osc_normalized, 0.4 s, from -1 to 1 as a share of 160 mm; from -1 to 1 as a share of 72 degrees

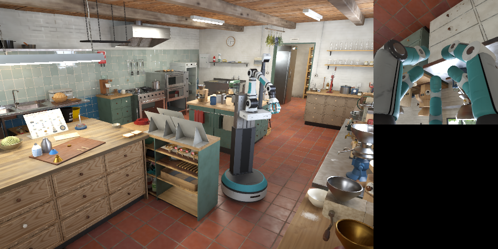R 507 0 358, 40 0 -91, 74 59 33, 37, tips 0 -27 147, 25 -9 147, 15 22 147, -16 21 147, -26 -8 147. Base. Camera 2575 -1526 975, -92 26 -30, 27 96 0

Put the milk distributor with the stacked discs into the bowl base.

[-0.001, 0.004, 0.000, 0.000, 0.000, 0.000, 0.52, 0.000, 0.000, 0.000, 0.000, 0.000, 0.000, 0.000, 0.000, 0.000, 0.000, 0.000, 0.000, 0.000, 0.000, 0.000, 0.415, 0.043, -0.074]
